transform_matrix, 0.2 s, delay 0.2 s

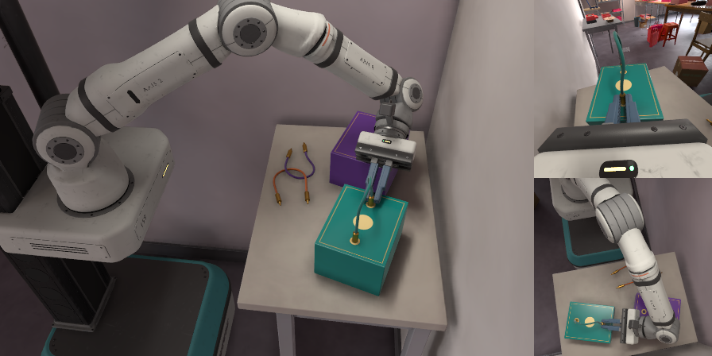R 644 10 815, -22 -88 -43, -97 25 -2, 9. Camera 575 -630 1498, -15 69 -71, 99 15 -6
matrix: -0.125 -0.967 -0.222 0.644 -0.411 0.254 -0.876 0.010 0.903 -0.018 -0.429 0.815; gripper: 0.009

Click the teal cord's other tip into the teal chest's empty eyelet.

matrix: -0.119 -0.967 -0.225 0.642 -0.432 0.254 -0.865 0.007 0.894 -0.006 -0.448 0.803; gripper: 0.000
